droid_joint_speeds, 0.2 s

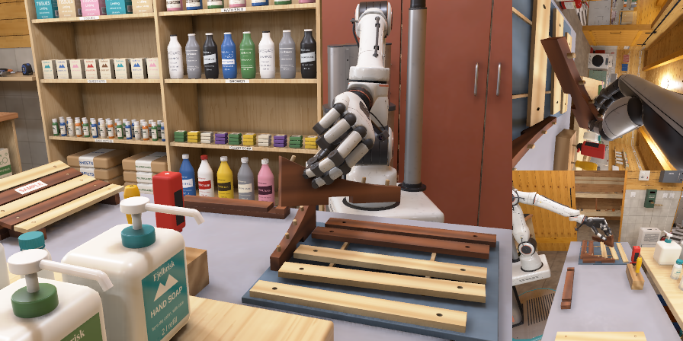R joints 13 -11 125 -94 17 31, 614 -222 197, 30 -76 -58, 95 28 12, 14, tips 22 47 176, 34 83 178, 8 82 178, -15 61 79, -31 60 72. Torso joints 336. Base. Camera 1628 -311 483, -96 -2 -26, -1 100 -4

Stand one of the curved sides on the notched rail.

[0.80, -0.22, 0.08, -0.05, -1.40, 0.05, 1.00, 0.000, 0.000, 0.000, 0.000, 0.000, 0.000, 0.000, 0.000, 0.000, 0.000, 0.000, 0.000, 0.000, 0.000, 0.000, 0.000, 0.000, 0.000, 0.00]
